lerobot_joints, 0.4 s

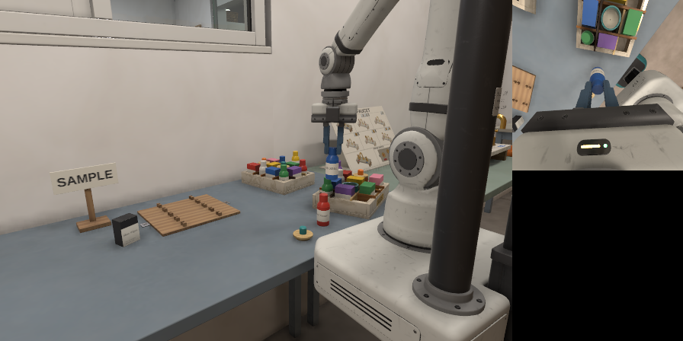R joints 5 -9 140 1 50 44, 339 -23 197, 0 1 -100, -77 -64 -1, 21. Torso joints 521. Base. Camera -289 583 368, 83 -49 -25, -51 -86 -3
{"j1.pos": 5.3, "j2.pos": -9.1, "j3.pos": 139.6, "j4.pos": 1.0, "j5.pos": 49.5, "j6.pos": 44.1, "grip.pos": 19, "t1.pos": 520.5, "forward.pos": 0.0, "left.pos": 0.0, "turn_left.pos": 0.0}

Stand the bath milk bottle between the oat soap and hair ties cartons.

{"j1.pos": 23.1, "j2.pos": -4.1, "j3.pos": 135.0, "j4.pos": 0.2, "j5.pos": 49.1, "j6.pos": 26.8, "grip.pos": 0, "t1.pos": 520.5, "forward.pos": 0.1, "left.pos": 0.0, "turn_left.pos": 0.0}
